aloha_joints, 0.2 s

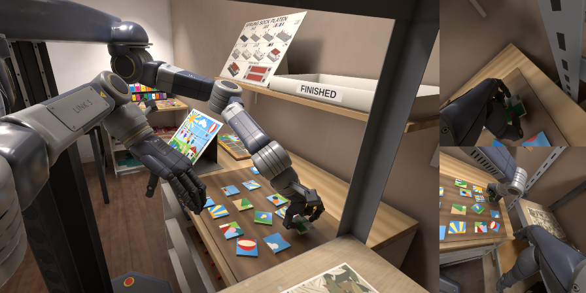R joints 32 77 -96 136 40 -103 98, 343 -82 174, 0 0 -100, 100 0 0, 96, tips 15 -12 123, 21 106 124, 4 106 125, -13 107 122, -28 104 102. L joints 5 72 -98 54 42 -76 100, 628 77 31, 0 0 -100, -78 -62 0, 28, tips 16 -17 107, 16 -76 108, 6 -44 68, -10 -40 60, -21 -40 54. Torso joints 624. Base. Camera 535 -444 458, -23 89 -39, 97 26 1
[0.093, 1.257, -1.715, 0.942, 0.726, -1.334, 1.754, 0.29, 0.016, -0.017, 0.107, 0.016, -0.076, 0.108, 0.006, -0.044, 0.068, -0.010, -0.040, 0.060, -0.021, -0.040, 0.054, 0.552, 1.348, -1.668, 2.371, 0.704, -1.794, 1.715, 1.00, 0.015, -0.012, 0.123, 0.021, 0.106, 0.124, 0.004, 0.106, 0.125, -0.013, 0.107, 0.122, -0.028, 0.104, 0.102, 0.624, 0.000, 0.000, 0.000]

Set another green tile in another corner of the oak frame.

[0.182, 1.263, -1.740, 1.046, 0.731, -1.410, 1.849, 0.14, 0.016, -0.022, 0.106, 0.017, -0.071, 0.107, 0.006, -0.044, 0.065, -0.010, -0.041, 0.059, -0.021, -0.041, 0.053, 0.550, 1.348, -1.665, 2.371, 0.707, -1.796, 1.715, 1.00, 0.015, -0.012, 0.123, 0.021, 0.106, 0.124, 0.004, 0.106, 0.125, -0.013, 0.107, 0.122, -0.028, 0.104, 0.102, 0.624, 0.000, 0.000, 0.000]
